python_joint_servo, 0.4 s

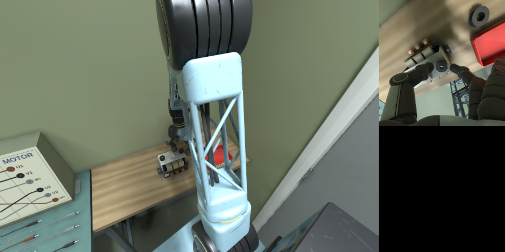R joints 4 14 -17 131 6 35 109, 499 -152 976, 0 -1 -100, -70 -71 0, 38, tips 0 -32 176, 30 121 161, 0 29 178, -30 121 161. Torso joints 489. Camera 8 154 1648, 61 -44 -66, -59 -81 0
arm.servo_j([0.064, 0.251, -0.293, 2.284, 0.113, 0.616, 1.909])
arm.gripper.move(0.038)
arm.move_thumb(0.000, -0.032, 0.176)
arm.move_index(0.030, 0.121, 0.161)
arm.move_middle(0.000, 0.029, 0.178)
arm.move_ring(-0.030, 0.121, 0.161)
torso.move(0.489)

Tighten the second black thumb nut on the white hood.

arm.servo_j([0.190, 0.241, -0.155, 2.285, 0.059, 0.611, 1.227])
arm.move_thumb(0.000, -0.031, 0.175)
arm.move_index(0.030, 0.125, 0.156)
arm.move_middle(0.000, 0.030, 0.177)
arm.move_ring(-0.030, 0.124, 0.158)
